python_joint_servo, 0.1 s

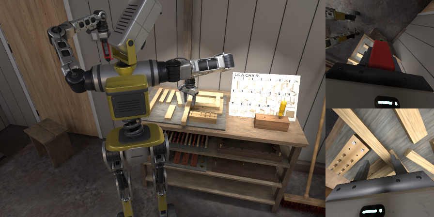R joints 91 82 -122 113 -103 61 -93, 330 -390 865, 0 0 -100, 80 60 0, 60. L joints 124 24 -103 75 -60 99 141, 479 116 1226, 0 -2 -100, 100 1 0, 42. Torso joints 471. Base. Camera -902 -38 1620, 84 -11 -53, -16 -99 -4
right.servo_j([1.588, 1.426, -2.128, 1.964, -1.796, 1.071, -1.624])
right.gripper.move(0.060)
left.servo_j([2.166, 0.417, -1.801, 1.309, -1.039, 1.722, 2.458])
left.gripper.move(0.042)
torso.move(0.471)
base.move(0.000, 0.000, 0.000)

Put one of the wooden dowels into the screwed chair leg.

right.servo_j([1.587, 1.425, -2.128, 1.963, -1.794, 1.071, -1.624])
left.servo_j([2.167, 0.416, -1.801, 1.308, -1.038, 1.724, 2.459])
left.gripper.move(0.032)
base.move(0.000, 0.000, -0.002)
